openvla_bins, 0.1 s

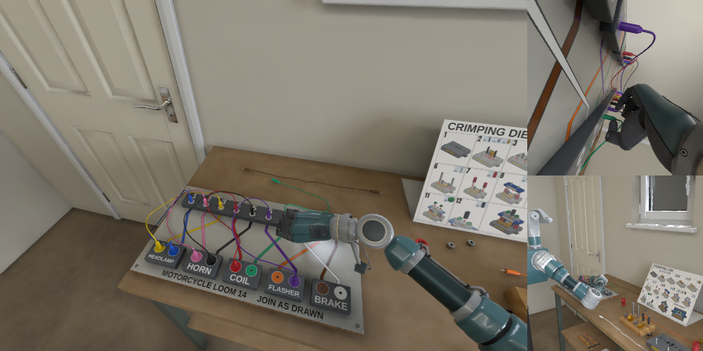R 68 121 626, -39 -20 90, -91 25 -34, 11, tips 17 28 106, 18 66 108, 6 44 74, -10 41 65, -22 40 58. Base. Camera 1430, 0 -72 -69

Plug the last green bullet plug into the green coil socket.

129 122 122 118 133 132 30 128 128 128 128 128 128 128 128 128 128 128 128 128 128 129 128 128 128
